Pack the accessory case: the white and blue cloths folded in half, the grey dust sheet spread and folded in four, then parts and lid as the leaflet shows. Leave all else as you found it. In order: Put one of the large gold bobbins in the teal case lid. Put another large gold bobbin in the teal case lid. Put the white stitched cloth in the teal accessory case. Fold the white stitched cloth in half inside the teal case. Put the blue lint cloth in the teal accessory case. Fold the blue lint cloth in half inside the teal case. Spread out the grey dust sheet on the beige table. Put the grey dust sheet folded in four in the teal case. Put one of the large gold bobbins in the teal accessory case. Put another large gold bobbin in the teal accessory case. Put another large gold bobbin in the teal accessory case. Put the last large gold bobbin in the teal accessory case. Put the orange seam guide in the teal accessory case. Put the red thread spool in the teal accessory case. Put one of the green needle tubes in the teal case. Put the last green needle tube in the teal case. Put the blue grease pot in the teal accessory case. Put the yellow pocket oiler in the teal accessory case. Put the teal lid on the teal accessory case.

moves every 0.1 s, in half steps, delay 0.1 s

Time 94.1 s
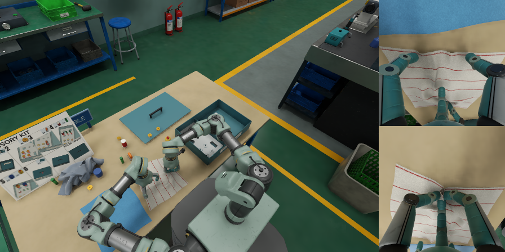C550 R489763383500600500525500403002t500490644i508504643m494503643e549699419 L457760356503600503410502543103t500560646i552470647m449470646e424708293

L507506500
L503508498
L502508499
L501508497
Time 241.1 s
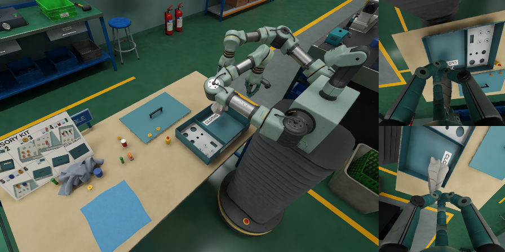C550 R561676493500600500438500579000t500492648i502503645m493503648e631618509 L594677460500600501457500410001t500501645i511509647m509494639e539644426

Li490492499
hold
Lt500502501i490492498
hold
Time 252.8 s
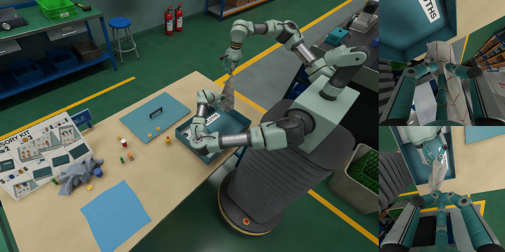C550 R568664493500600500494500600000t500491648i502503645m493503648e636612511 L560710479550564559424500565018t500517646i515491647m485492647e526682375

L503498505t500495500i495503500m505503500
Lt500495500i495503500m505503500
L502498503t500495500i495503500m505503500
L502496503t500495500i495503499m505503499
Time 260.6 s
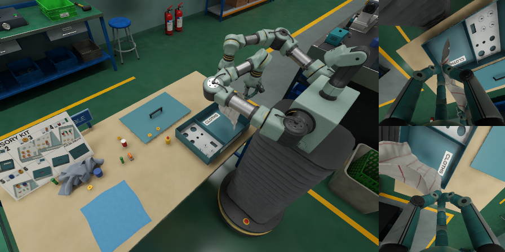C550 R562681493500600500438500579000t500491648i502503645m493503648e630621510 L593682460500600501431501428000t500508648i505494648m495495648e537642423

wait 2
R503500498500498500500 L502500499
R503504501500494500500 L504504500
R504508502500490500500 L506508501
R504516507500486500500 L508514502
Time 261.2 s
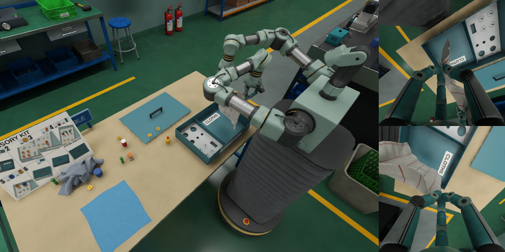C550 R562682493500600500437500578000t500491648i502503645m493503648e631621510 L593682460500600501431501428000t500508648i505494648m495495648e537642423

R507520507500482500500 L509520504
R505524508500480500500 L511524502
R507526507500478500500 L512526504
R505526508500478500500 L512526504
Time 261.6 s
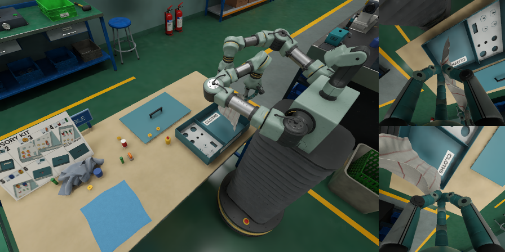C550 R562685494500600500430500572000t500491648i502503645m493503648e631623511 L595685461500600501431501428000t500508648i505494648m495495648e538645425

R505526508501478502500 L511526502
R504526507501480502500 L508528502
R502526503500484500500 L506528498
R500526500500488500500 L502526496
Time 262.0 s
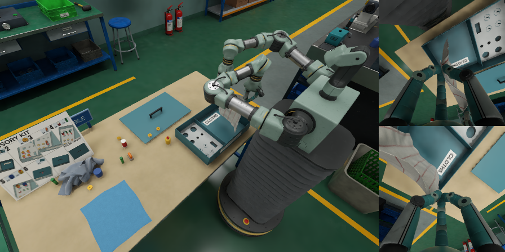C550 R563690496500600500422499562000t500491648i502503645m493503648e632625513 L596690462500600501431501428000t500508648i505494648m495495648e539648426

R497526495 L498526494
R494526490 L494526490
R491526487 L491526487
R486524483 L486524483
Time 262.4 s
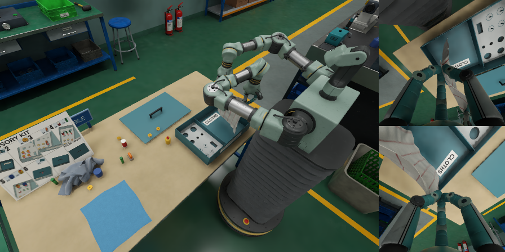C550 R562695496500600500419500558000t500491648i502503645m493503648e631628513 L596695461500600501431501428000t500508648i505494648m495495648e539652425

R483522477e476528485 L482522479
R478522473 L478522473
R476520470 L475520471
R472520468 L473522470
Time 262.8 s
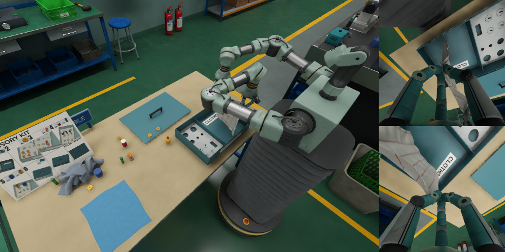C550 R559699493500600500419500558000t500491648i502503645m493503648e627632511 L593699458500600501431501428000t500508648i505494648m495495648e536655421

R472520468 L472522468
R472524468 L472524468
R475526471 L473526470
R476530470 L475528471
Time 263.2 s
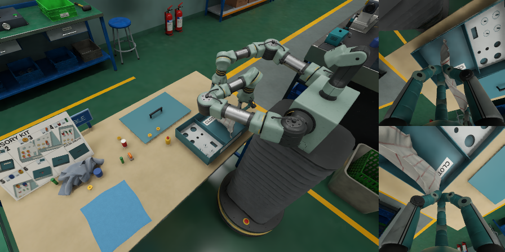C550 R554703488500600500419500558000t500491648i502503645m493503648e622635506 L588703453500600501431501428000t500508648i505494648m495495648e532658414

R477532472 L477530472
R477532472 L477532472
R477532472 L477534472498500501500
R478532473 L477534475
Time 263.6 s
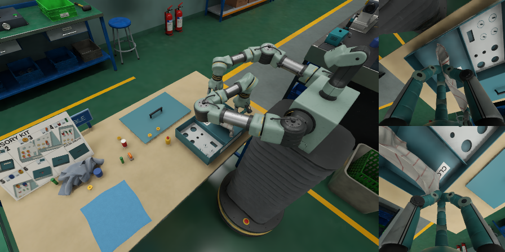C550 R549709483500600500419500558000t500491648i502503645m493503648e617639501 L583709449500600501431501428000t500508648i505494648m495495648e529661407

R478532473 L477534475
R478532473 L476534473
R478534473 L477532472
R477532472 L478532473
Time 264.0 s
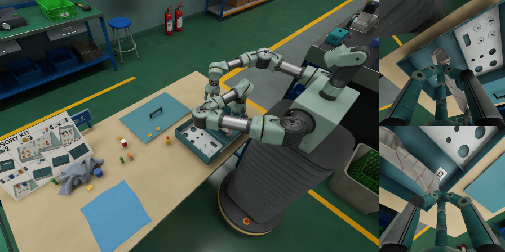C550 R545715479500600500419500558000t500491648i502503645m493503648e613643496 L578715444500600500431500428000t500508648i505494648m495495648e526665399

R478534473 L478532473
R478532473 L478532473
R479530475 L479532475
R483526477 L482526479
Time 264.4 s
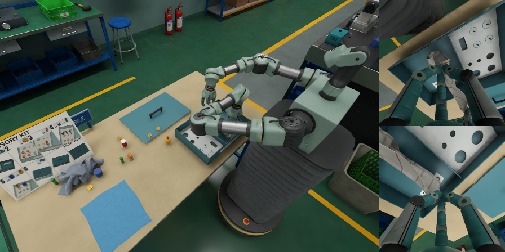C550 R540721474500600500419500558000t500491648i502503645m493503648e609648489 L574721440500600500431500428000t500508648i505494648m495495648e524668392

R488520484 L488520484
R495512489 L494512490
R500504496 L497506495
hold
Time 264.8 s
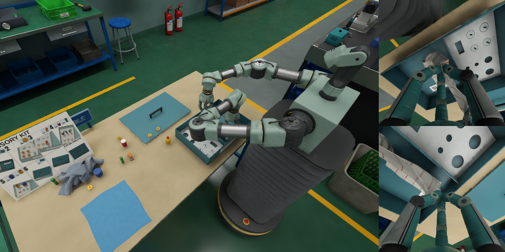C550 R537725471500600500419500558000t500491648i502503645m493503648e606652484 L571725437500600500431500428000t500508648i505494648m495495648e524670386

L502498499
hold
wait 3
L504496502
hold
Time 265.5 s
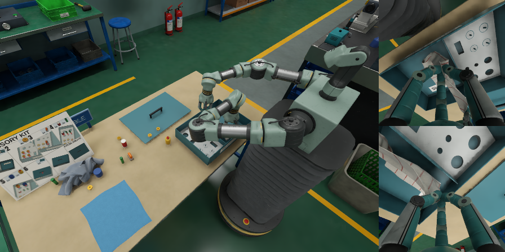C550 R537725471500600500419500558000t500491648i502503645m493503648e606652484 L571726436500600500431500428000t500508648i505494648m495495648e523670386

R506496501
hold
hold
hold
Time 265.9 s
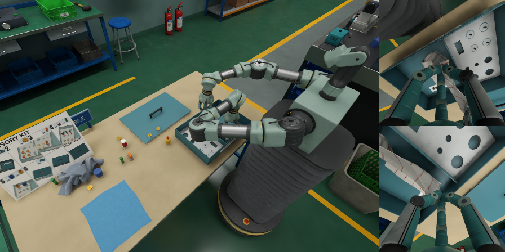C550 R537725471500600500419500558000t500491648i502503645m493503648e606652484 L571725437500600500431500428000t500508648i505494648m495495648e524670386

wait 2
R504494500 L504494500
R507482500 L504484500500498500500
R508470502500502500500 L506474501
R509452504500504500500 L507458503500496500500
R509440504 L508448505500496500500
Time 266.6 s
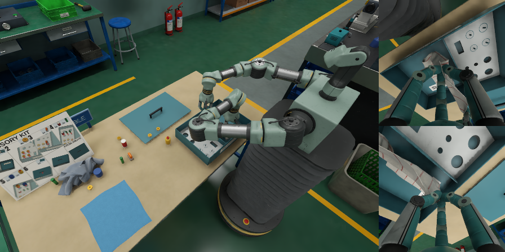C550 R537723472500600500419500558000t500491648i502503645m493503648e606650485 L571724437500600500431500427000t500508648i505494648m495495648e523669386

R509428504500504500500 L508438505500494500500
R509424504500506500500 L509434506500494500500
R509422506 L508434505500494500500
R509422506500506500500 L509434506500494500500
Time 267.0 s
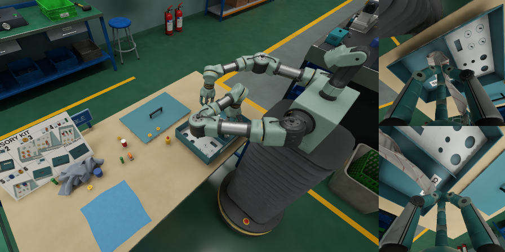C550 R538713472500600500420500560000t500491648i502503645m493503648e607643487 L572715438500600501434500425000t500508648i505494648m495495648e523664389

R510424505 L508434505500494500500
R509424504500504500500 L508434505500494500500
R510426505500504500500e503466498 L508434505500494500500
R510428505500506500500 L509438506500494500500
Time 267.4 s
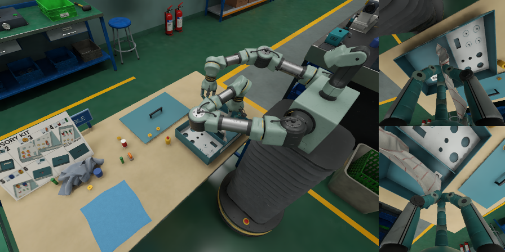C550 R539700473500600501422499563000t500491648i502503645m493503648e608635488 L572704438500600501436501423000t500508648i505494648m495495648e522658392

R512444507 L512452507
R513462509500504500500 L513468509498496501500
R515488509 L514492510
R518506513 L516508514
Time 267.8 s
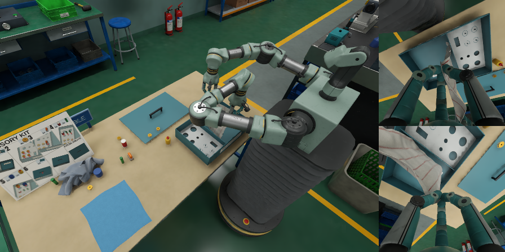C550 R540691474500600500424500565000t500491648i502503645m493503648e610629488 L574696440500600501438501421000t500508648i505494648m495495648e523652395

R517520515 L517522515
R518526517 L517526515
R521526518 L521526518
R526522519 L525522520
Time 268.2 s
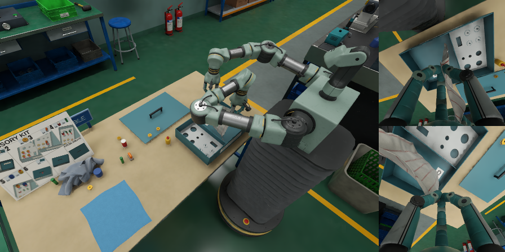C550 R542693477500600500424500565000t500491648i502503645m493503648e612630492 L576698442500600500439500421000t500508648i505494648m495495648e524654398

R531516526 L531518526
R535512530 L533512529
R538510533 L535510532
R538510533 L536508534
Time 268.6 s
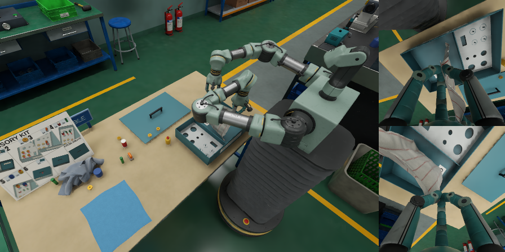C550 R546697480500600500424500565000t500491648i502503645m493503648e615632497 L580702446500600500439500421000t500508648i505494648m495495648e527657404

R536508534 L536508534
R536508534 L538508533
R536508534 L538510533
R537510531 L538510533
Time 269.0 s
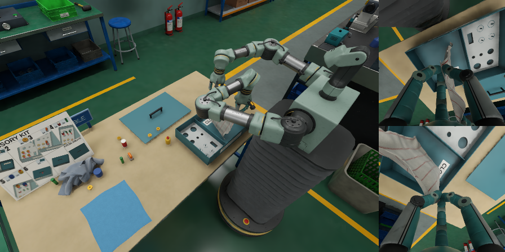C550 R552698486500600500424500565000t500491648i502503645m493503648e620632504 L585704451500600500439500421000t500508648i505494648m495495648e531659412

R537514531 L535514532
R534518531 L532518532502500499500
R533524529 L530524528
R532530527 L529530527
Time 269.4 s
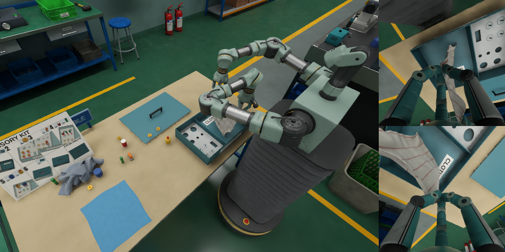C550 R558701492500600500424500565000t500491648i502503645m493503648e626633509 L591706457500600500439500421000t500508648i505494648m495495648e535661418

R531534526 L531532526
R528534525 L529534527
R529534527 L529534527
R529534527 L528536525
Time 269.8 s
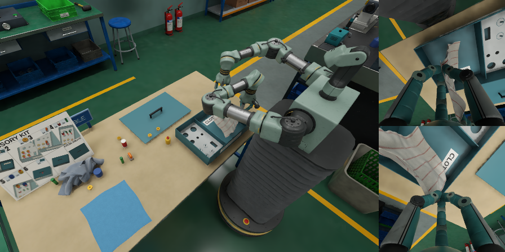C550 R562707496500600500424500565000t500491648i502503645m493503648e630637514 L596712462500600500439501421000t500508648i505494648m495495648e539665423

R529536527 L529534527
R529536524 L531536526
R529536524 L528536525
R528534525e523532518 L528534525
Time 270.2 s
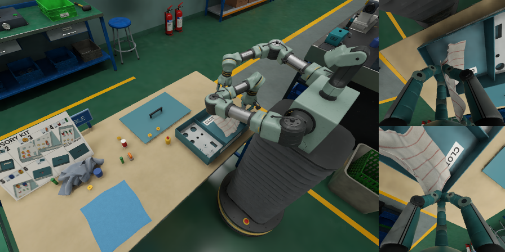C550 R567713501500600500424500565000t500491648i502503645m493503648e634640517 L601718466500600500439500421000t500508648i505494648m495495648e544669427

R528534525 L527534523
R527532523 L527532523
R523526521 L522528519
R517520515 L519522514
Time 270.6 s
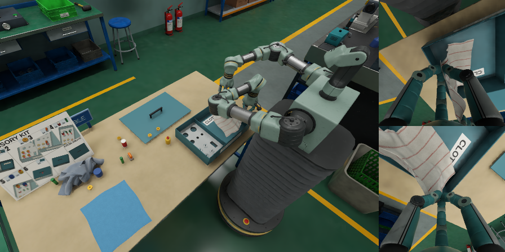C550 R572719505500600500424500565000t500491648i502503645m493503648e639645521 L605724471500600500439500421000t500508648i505494648m495495648e549673430

R513514509 L513514509
hold
hold
hold
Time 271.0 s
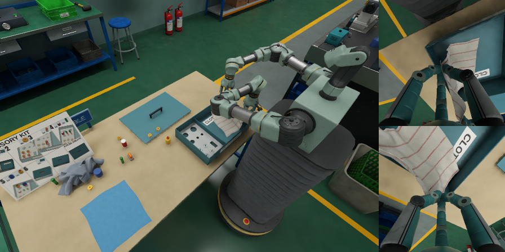C550 R574723508500600500424500565000t500491648i502503645m493503648e641647522 L608728473500600500439500421000t500508648i505494648m495495648e551675432

hold
hold
hold
R498498497 L498498497
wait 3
